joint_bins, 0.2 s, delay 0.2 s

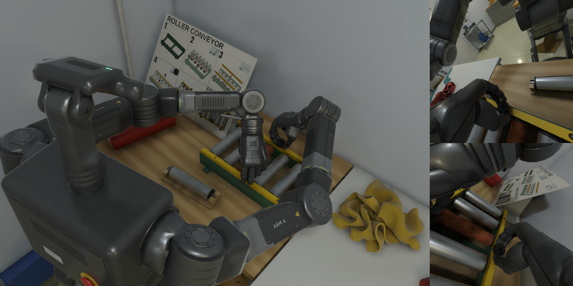R joints 69 21 -48 52 82 -78 -56, 621 -144 82, 0 0 -100, 28 96 0, 20, tips 16 30 124, 24 66 125, 6 65 125, -10 41 57, -21 40 52. L joints 81 -6 -83 49 113 -89 -91, 445 -113 82, -1 0 -100, 81 59 -1, 24, tips 16 -26 125, 24 -66 126, 6 -66 126, -10 -41 66, -21 -39 59. Torso joints 277. Base. Camera -247 -435 1026, 58 36 -73, 54 -84 1

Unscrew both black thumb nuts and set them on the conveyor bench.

112 145 129 175 111 153 194 63 128 125 128 128 129 128 128 129 128 128 128 128 128 128 128 124 152 132 169 125 161 183 15 129 114 121 127 135 126 127 134 125 128 128 127 128 128 127 128 128 128 128
